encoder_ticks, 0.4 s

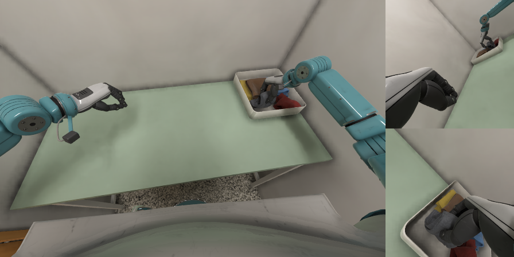R joints 45 49 -32 84 52 -68 10, 567 -383 876, -11 -1 -99, 99 11 -11, 20, tips 15 27 124, 21 61 125, 4 65 125. L joints 27 68 -30 125 62 -30 7, 480 211 986, 36 -30 -88, -67 57 -47, 0, tips 14 -42 123, 22 -50 125, 4 -50 126. Torso joints 308. Base. Head -5 58. Camera 136 -6 1349, 53 -5 -85, -9 -100 0
2559,2606,1681,3001,2641,1277,2157,20,15,27,124,21,61,125,4,65,125,2355,2822,1704,3474,2755,1706,2123,0,14,-42,123,22,-50,125,4,-50,126,308,0,0,2048,1992,2709

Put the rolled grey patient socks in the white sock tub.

2561,2597,1674,2983,2642,1269,2150,19,15,28,124,21,59,125,4,65,125,2355,2822,1704,3474,2755,1706,2123,0,14,-43,122,22,-48,125,5,-50,124,308,0,0,2048,1992,2709
